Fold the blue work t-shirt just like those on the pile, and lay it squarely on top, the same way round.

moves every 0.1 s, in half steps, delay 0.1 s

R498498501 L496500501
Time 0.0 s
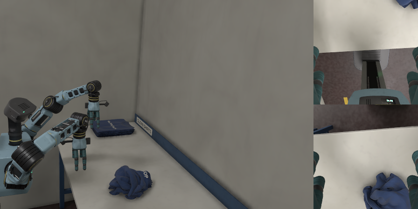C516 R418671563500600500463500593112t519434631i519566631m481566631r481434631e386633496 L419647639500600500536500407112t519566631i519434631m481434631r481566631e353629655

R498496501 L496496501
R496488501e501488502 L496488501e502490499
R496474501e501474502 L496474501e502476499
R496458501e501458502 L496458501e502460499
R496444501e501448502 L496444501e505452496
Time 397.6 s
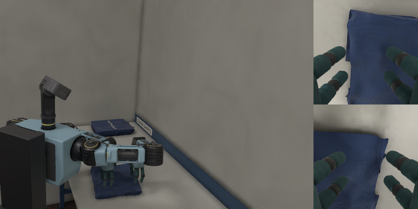C516 R490714606500600500536500407049t518468631i519533631m481533631r481467631e509640535 L449714593500600500464500593049t519533631i519467631m481468631r481533631e380660627

R497446499e500448500 L497448499e501452497
R497432499e499440498 L497434499e502440499
R497430499e499440498 L497432499e502438499
R497434499e500442500 L497434499e502438499
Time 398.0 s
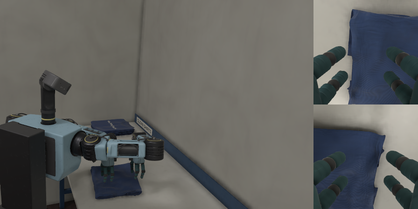C516 R490706606500600500536500407049t518468631i519533631m481533631r481467631e509633534 L449706593500600500464500593049t519533631i519467631m481468631r481533631e380654626

R497438499e500442500 L497436499e502440499
R497442499e500444500 L497442499e502444499
R497448499e500448500 L497448499e501448497
R497454499e501448502 L497454499e501450497
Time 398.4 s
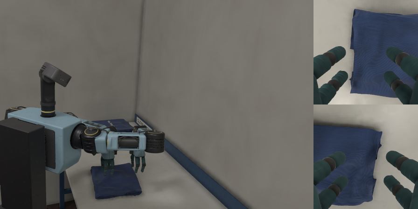C516 R490696606500600500536500407049t518468631i519533631m481533631r481467631e508624534 L449696593500600500464500593049t519533631i519467631m481468631r481533631e381644627

R497464499e500452504 L497464499e501456497
L497478499
hold
R497494499
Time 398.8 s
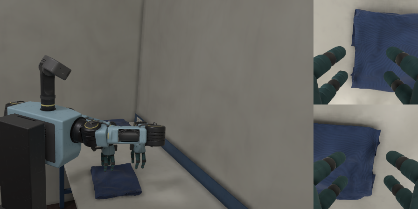C516 R490691606500600500537500407049t518468631i519533631m481533631r481467631e508616535 L449691593500600500464500593049t519533631i519467631m481468631r481533631e381637626

hold
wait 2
B498499500
B489494500
L497498497 B476486500
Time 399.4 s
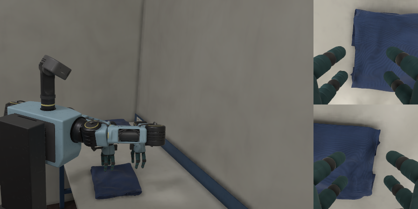C516 R490691606500600500536500407049t518468631i519533631m481533631r481467631e508616534 L449691593500600500464500593049t519533631i519467631m481468631r481533631e381636626

B464480500
B459477499
B462479499
B474485500
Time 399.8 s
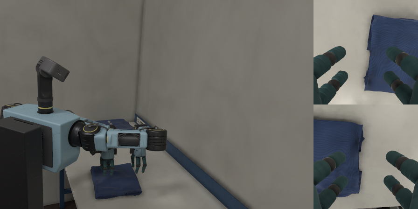C516 R492690590500600500536500407049t518468631i519533631m481533631r481467631e510616518 L451691577500600500464500593049t519533631i519467631m481468631r481533631e382636611

B489494500
hold
hold
hold
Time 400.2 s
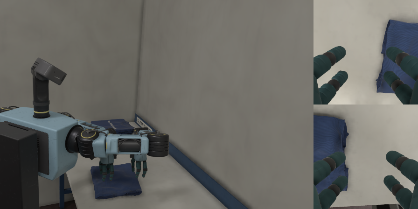C516 R493690582500600500536500407049t518468631i519533631m481533631r481467631e511616512 L452691569500600500464500593049t519533631i519467631m481468631r481533631e383636604

hold
hold
hold
hold
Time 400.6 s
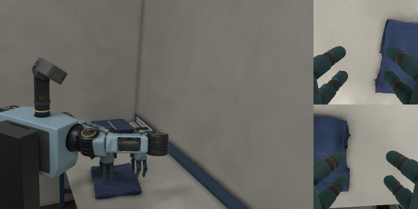C516 R493690583500600500536500407049t518468631i519533631m481533631r481467631e511616511 L452691569500600500464500593049t519533631i519467631m481468631r481533631e383636604

hold
L497500497
L500502483493500498500
L501506463481502497500e496504501
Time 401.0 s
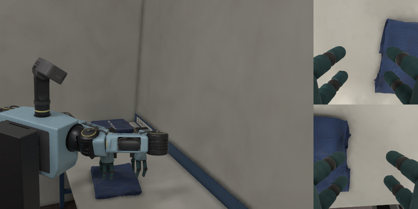C516 R493691584500600499536500407049t518468631i519533631m481533631r481467631e511616512 L452691570500600499464500593049t519533631i519467631m481468631r481533631e383636604

L502512441467502494500e494510502
L504514417451500489500e491512506
L508508394435496487500e487522505
R497498499 L514494372418490483500e481528507
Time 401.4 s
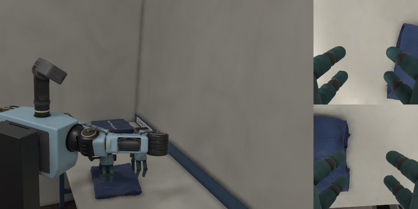C516 R493691583500600500536500407049t518468631i519533631m481533631r481467631e511616512 L453692562502599485465514592049t519533631i519467631m481467631r481533631e382637604

L521476358405480482500e479534506
L531452356393468480500e473540508
L544428373385452481500e469544508
L562410402382436484500e464552506
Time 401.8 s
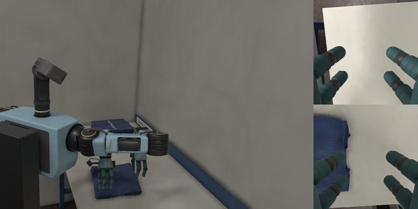C516 R493691583500600500536500407049t518468631i519533631m481533631r481467631e511616511 L456690539514581443461558572050t519533631i519467631m481467631r481533631e380642605

L581406449380418491500e461552505
L594418499383400503500e460554503
L601442555388384516500e458554502
L598472601397374534500
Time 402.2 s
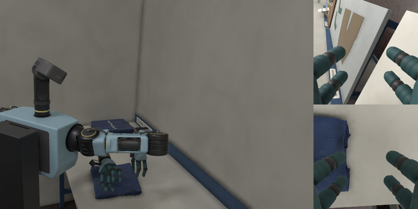C516 R493691583500600500536500407049t518468631i519533631m481533631r481467631e511616511 L469675526547532417450586505050t519533631i519467631m481467631r481533631e375648606

L580502627408372549500e465540499
L551534630419380567500e474528500
L513566615429392582500e481518501
L474598596442406598500e489508504
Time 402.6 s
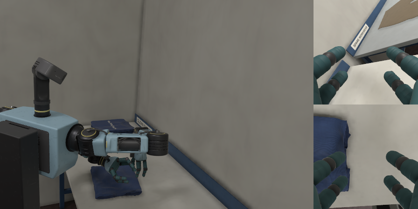C516 R493691583500600500536500407049t518468631i519533631m481533631r481467631e511616511 L484671544588511454456557430050t519533631i519467631m481467631r481533631e369654607

L437620591455414608500e494498507
L413626605468420616500e497490510
L397614627477424617500e503480512
L388588641483428614500e505474513
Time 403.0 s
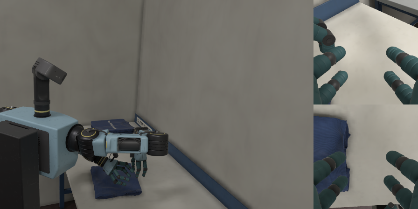C516 R493691583500600500536500407049t518468631i519533631m481533631r481467631e511616511 L479689562585552491481514403050t519533631i519467631m481467631r481533631e367655608

L381558635486436607500e507472512
L380530614484446596500
L385508584484456586500
L396492558484466573500
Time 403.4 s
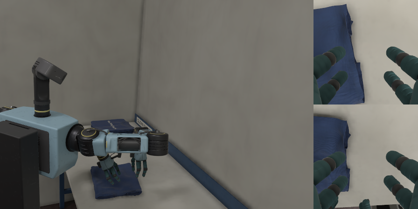C516 R493691583500600500536500407049t518468631i519533631m481533631r481467631e511616511 L460702584542590507513502401050t519533631i519467631m481467631r481533631e367651610

L414482538485476560500
L432480525485484545500
L454484514490490530500
L472490507494496517500
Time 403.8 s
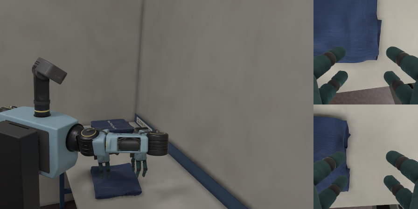C516 R493691583500600500536500407049t518468631i519533631m481533631r481467631e511616511 L445700592508600502528500404050t519533631i519467631m481467631r481533631e367648612

hold
hold
hold
R497522514503502501500t500496500i500503500m500504500r500496500 L499516496503500501500t500503500i500496500m500496500r500503500
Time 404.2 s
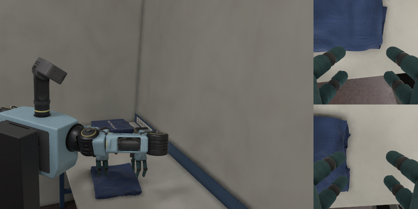C516 R493691583500600500536500407049t518468631i519533631m481533631r481467631e511616511 L442699592500600500530500404050t519533631i519467631m481467631r481533631e367648612

R497548529504504500500t500490500i500509500m500509500r500491500 L500534494505498502500t500513500i500487500m500487500r500513500
R496568540507504502500 L501548491507498502500m500487500
R496576545507504502500 L501554491508500503500
R496576545509504501500m500503500 L500554489507500502500
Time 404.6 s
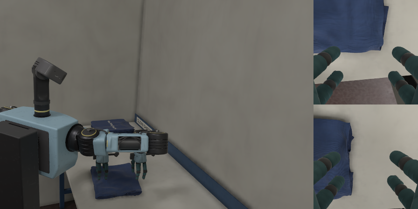C516 R493696587499600501535501406063t518460631i519539631m481539631r481461631e511617516 L442704592499600502530502405068t519543631i519458631m481458631r481542632e368649610

R496576545509504501500 L499554487507500502500i500498500
R497576546509506501500 L499554487507500502500
R495576547509506501500 L500554489507500502500
R495578547510506503500 L500554489507500502500
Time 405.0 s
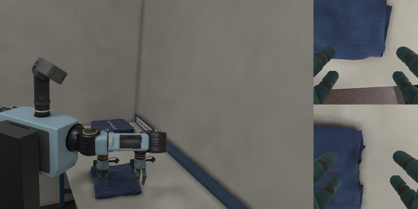C516 R493709594498600504533505406068t518458631i519542631m481542631r481459631e510620525 L443713590498600506530506405075t519546631i519455631m481454631r481546631e370652607

R496576545510504503500e483532554 L501554491507500502500
R495566532 L501550491
R497554519 L500546494504500500500
R498544505 L497542497
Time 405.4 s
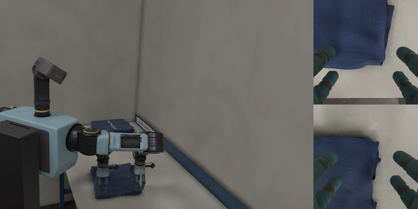C516 R492721601496600508530509405068t518458631i519542631m481542631r481459631e507625533 L443721589496600509530510405075t519546631i519454631m481454631r481546631e372655604

R498540501 L497540497
R497532499 L497532499
R497526499 L497526499
R497520499 L496520500
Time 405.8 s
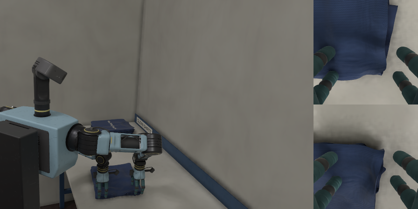C516 R492728602496600509530510405068t518458631i519542631m481542631r481459631e506629536 L443728589496599510530511405075t519546631i519454631m481454631r481546631e373657601

R497518499 L497518499e504500499
R497518499 L497518499
R497516499 L498516501
L498512501
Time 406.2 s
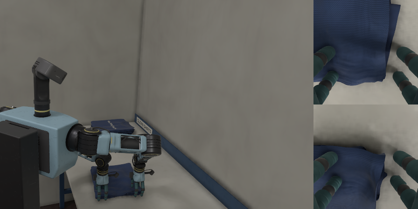C516 R492732602497600509530510405068t518458631i519542631m481542631r481459631e505631537 L443732589496599510530511405075t519546631i519454631m481454631r481546631e373658600

R497506499
Rr500499500
Rt501501501 Lt500501500
hold
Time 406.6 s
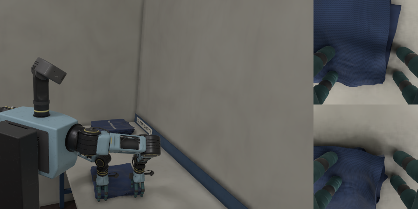C516 R492733602497599510530510405068t518458631i519542631m481542631r481458631e505631537 L443732589497599510530510405075t519545631i519454631m481454631r481546631e373658600

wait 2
R498504501t500511500i500488500m500488500r500512500 L496506501t500488500i500512500m500512500r500488500
R497504503502500499500 L495506504
R496504506503500501500t499511499i500488500m500488500r500512500 L495506509504500500500t500488500i500512500m500512500r500488500
R494504507503500501500t499504500i500496500m500496500r500504500 L495506510t500488500i500512500m500512500r500488500
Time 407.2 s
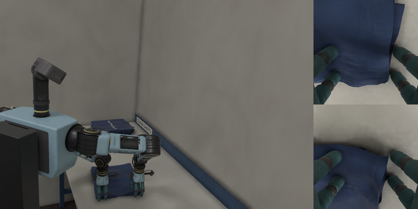C516 R492733603497599510530510405054t519465632i519536631m481536631r481464631e505631538 L443732589497600509530510405062t519538631i519460631m481460631r481541631e373658600

R496504506503500501500t500511498i500484497m500484497r500517497 L495504509505500502500t500490500i500512500m500512500r500488500
R496504506t500521494i500470490m500469490r500532490 L495504509t500495500r500489500
R496504506504500500500t500528489i500460482m500460482r500541482 L494504507t500497500i500505500m500505500r500495500
R496502506t500522492i500471486m500470486r500532485 L494504507503500501500t500499500i500502500m500502500
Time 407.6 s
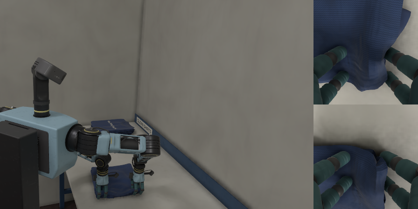C516 R492733604496599511530512405026t519477629i519519629m481520629r481478629e505632538 L443732590496599512530512406041t519527631i519470631m481470631r481529631e373658601

R496500506504500500500t500510498i500489496m500487495r500516494 L494504507504500500500t500489497i500515496m500515496r500487496
R496500506504500500500t500504502i500497502m500494500r500508499 L495504509t500481494i500527491m500527491r500474491
R495502509504500500500t500501502i500501503m500498502r500504501 L495504509504500500500t500480493i500530489m500530489r500471489
R494502507505500502500t500500502i500502503m500499502r500502501 L494504507503500501500t500489497i500517494m500517494r500485495
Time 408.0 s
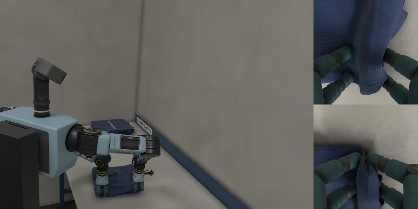C516 R491733605496599514530514406002t518489627i519507625m481510626r481489627e505632538 L442733592495599514530515406021t519518629i519481629m481481629r481518628e373658601

Rt500500501i500502502m500500501r500501501 L494502507505500502500t500496500i500506499m500505499r500496500
R497504503t500499501i500503502m500501501r500500501 L494502507505500502500t500499502i500502501m500501501r500500502
Rt500499501m500501501r500499501 L494502507505500502500t500500502i500499502m500498502r500502502
Rt500498501i500503501m500502501r500498501 L494504507505500502500t500500501i500499501m500498502r500503502
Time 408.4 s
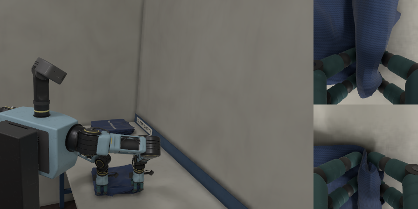C516 R491733606495599516530517406006t518488629i519510629m481511628r481489629e505632537 L442733593495599516530517406009t519513628i519488628m481489627r481511627e373658601

Rm500502501 L496504506i500498502m500498502r500503502
Ri500502501m500502501r500497501 Lt500500501m500497502r500503502
Ri500502501 Li500498502
Rt500498501m500502502r500497502 Li500498501m500497501r500503501
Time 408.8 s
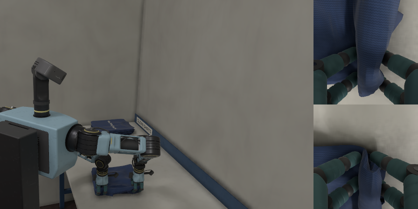C516 R491733606495599516530517406010t518487630i519513630m481513629r481488629e505632538 L442732593494598519530520407012t519514630i519486630m481487629r481514629e373657601

Lr500502501
Lm500498501
Lm500498501r500502501
Li500498501
hold
Rt500501500i500498500m500499500r500500501 Lt500499500i500501500m500501500r500499500
R496504501t500508497i500487495m500489495r500511496 L495504504t500491497i500512496m500512496r500488496
R495504504t500517492i500474487m500476487r500523488 L494504507t500483492i500525488m500524488r500476488
R496504506t500523487i500467478m500467478r500532478 L495504509t500476487i500534479m500533480r500468480
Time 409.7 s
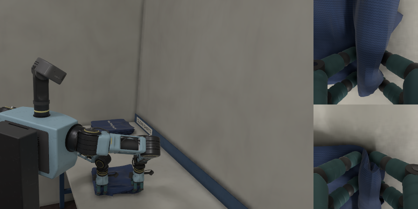C516 R491733607495599516530517406004t518490629i519509629m481511629r481490629e505632538 L441733594494598519530520407008t519511630i519487630m481489629r481510629e373657601

R496504506i500470480r500531479
Rt500520489 L495504504
Ri500471481r500530480 Lr500471481
hold
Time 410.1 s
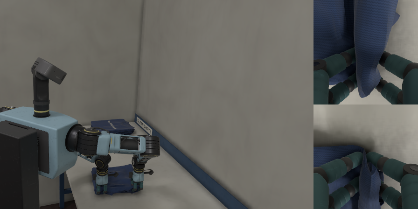C516 R491733607495599516530517406001t518491629i519508628m481510629r481491628e504632539 L441732595494598519530520407004t519510629i519489629m481491628r481509628e373657601

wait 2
R497498499 L496498501
R497492499 L496492501
R498486501 L496488501
R498482501 L498484501
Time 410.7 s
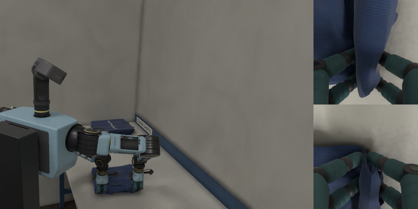C516 R491732607495599516530517406001t518491629i519508628m481510629r481491628e504632538 L441732595494598519530520407004t519510629i519490629m481491628r481509628e373657601

R497480499 L497482499
R497478499 L497480499m500530480
R496474500 L496474500
R496468501e503482501 L496468501
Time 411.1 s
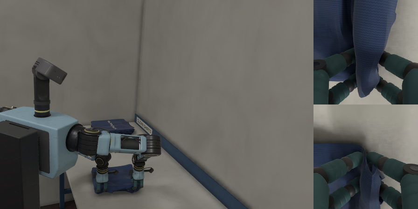C516 R491729608495599516530517406001t518491629i519507628m481510629r481491628e505631537 L441729595494598519530520407004t519509629i519489629m481491628r481509628e372656602

R495464504 L495464504
R495464504 L495464504
R495464504 L496462506
R495462504 L496462506
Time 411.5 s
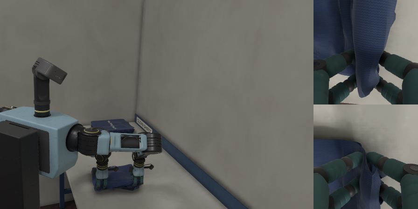C516 R490724608495599516530517406001t518491629i519507628m481510629r481491628e506628537 L441724596494598519530520407004t519509629i519489629m481491628r481509628e372655604

R496462506 L495462504
R495464504 L495464504e499482513
R495474504 L497474503
R496484501
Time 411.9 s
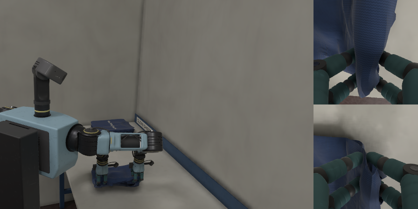C516 R490718609495599516530517406001t518491629i519507628m481510629r481491628e506625536 L441718597494598519530520407004t519509629i519489629m481491628r481509628e371653606

hold
hold
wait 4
R496484506 L495486504499500498500
R492470512 L494474511497500499500
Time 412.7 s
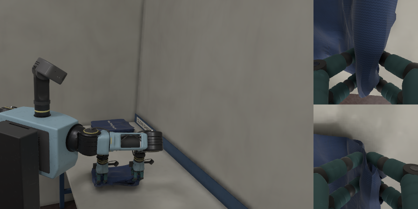C516 R490717610495599516530517406001t518491629i519507628m481510629r481491628e506625535 L441717597493598518530520407004t519509629i519489629m481491628r481509628e371651607

R490456519499502498500 L490462517497500497500
R489452521 L490460519
R491452521 L490458519495500498500
R491452521497500499500 L491458521
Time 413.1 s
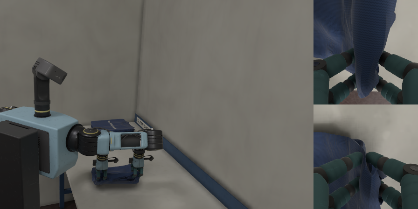C516 R489712612495599516529516406001t518491629i519507628m481510629r481491628e506623536 L440712599495598517530518406004t519509629i519489629m481491628r481509628e369650610

R491450521 L491456521496502500500
R491452521 L491458521
R491452521497500499500 L488458520496500500500
R489450521 L490458519497500497500
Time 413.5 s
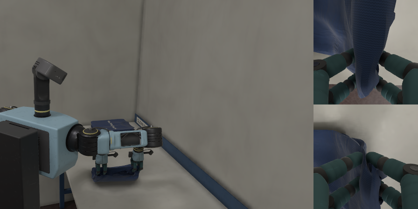C516 R488704616496599515529515406001t518491629i519507628m481510629r481491628e506620538 L439706602495599515530516406004t519509629i519489629m481491628r481509628e367648612

R488448524497500499500 L489454521495500498500
R487448527497500499500 L488450524e488474518
R488446529497500499500 L488448529497500499500
R486446529496500500500 L489448528497500499500
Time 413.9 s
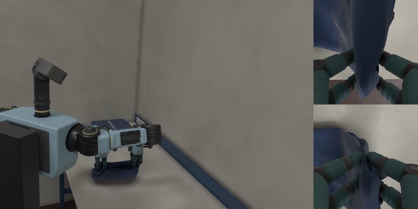C516 R487696620496599513529514405001t518491629i519507628m481510629r481491628e504618541 L437699606496599513530513405004t519509629i519489629m481491628r481509628e364645615

R488444529 L489448528496500500500
R488444529497500499500 L488446529
R488444530497500499500e478474532 L487446527496500500500
R486444529497500497500e476472533 L487446527
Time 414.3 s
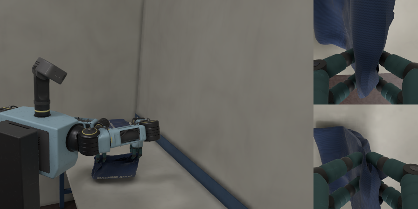C516 R485688624496599511529512405001t518491629i519507628m481510629r481492628e502615545 L436690611497599511530511405004t519509629i519489629m481491628r481509628e362641618

R486444529e475476536 L487446527497500499500
R486444529497502499500 L487448527497500499500
R487448527 L489450526
R490452523 L490456523
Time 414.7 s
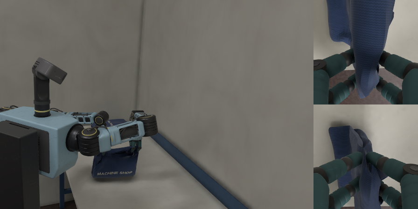C516 R483679629497600510530510405001t518491629i519507628m481510629r481492628e499611550 L434682615497600509530509405004t519509629i519489629m481491628r481509628e360637620

R489456521 L489458521500502500500e494464511
R488458520502502499500 L488460520e490458513
R488460520 L488460520503502501500e494454511
R488460520 L488460520
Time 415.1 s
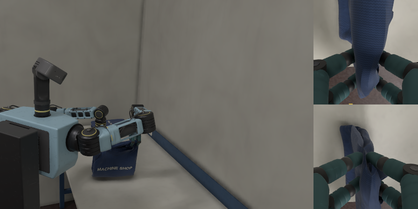C516 R482672633497600509529510405001t518491629i519507628m481510629r481492628e496608553 L433675619497600508529509405004t519509629i519489629m481491628r481509628e359632621

R488458520502502499500 L488460520e492464507
R490458519503502501500 L488460520502502499500e492460507
R491462514504502500500 L490462517504502500500e491462506
R492464507507504502500 L491464514504504500500e495466504
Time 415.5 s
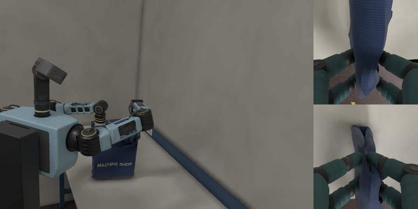C516 R481666637497599510528510405001t518491629i519507628m481510629r481492628e494606555 L432669623497599510528510405004t519509629i519489629m481491628r481509628e358626623

R493466505507504502500 L492466512507504502500e501468502
R494466502507504502500 L491468510507504502500e499470503
R494466502508504503500 L491468510508504503500e500468500
R494468502508504503500 L491468510507504502500e500468500
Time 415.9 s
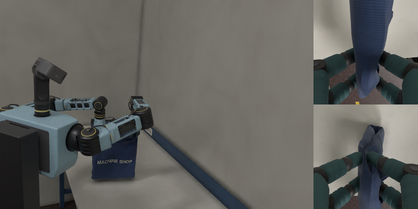C516 R480661638497599514526514404001t518491629i519507628m481510629r481492628e493604555 L431664625497599513526513404004t519509629i519489629m481491628r481509628e357621623

R494478502 L494476507e502476499
L495486504504502500500e502486499
Le502494499
hold
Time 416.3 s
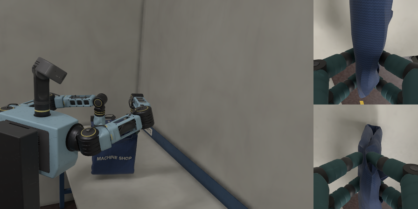C516 R480657639495598517524517405001t518491629i519507628m481510629r481492628e494603554 L430660627496599516525517404004t519509629i519489629m481491628r481509628e356617623

R497498497
hold
hold
hold
